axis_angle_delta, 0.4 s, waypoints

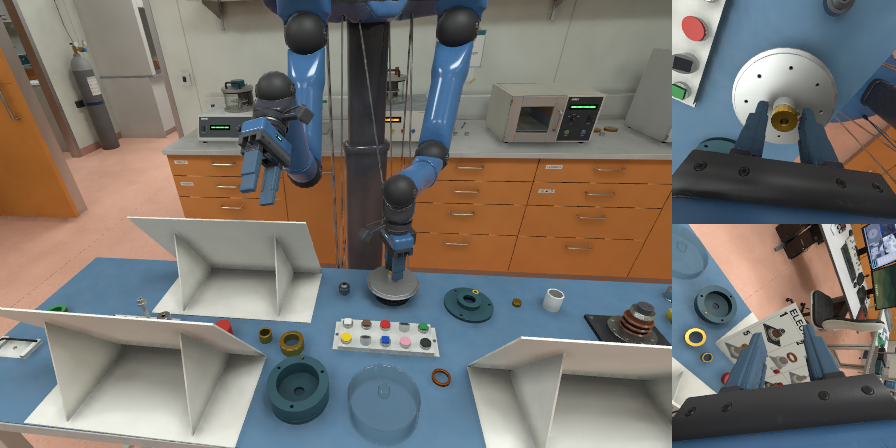R 586 -352 388, 77 -20 -61, 47 -46 75, 44. L 470 -57 84, 0 0 -100, -100 -10 0, 37. Base. Camera 1147 -290 647, -85 11 -51, 15 99 -3

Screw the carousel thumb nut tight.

right position: 0.0 0.1 0.0
left position: -0.1 -0.1 0.0; rotation: 0.00 0.00 1.00 35.9; gripper: 2.3
base: 0.0 0.0 0.0
